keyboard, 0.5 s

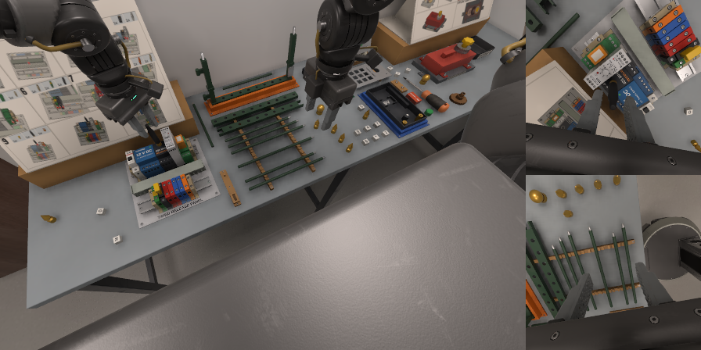R 133 409 390, 0 100 -1, 45 0 -89, 59. L -293 448 385, 1 100 0, -43 1 -90, 30. Base. Camera 1385, 0 88 48, 100 0 0

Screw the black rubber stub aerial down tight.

L> a28 r61 s58 q11 z14
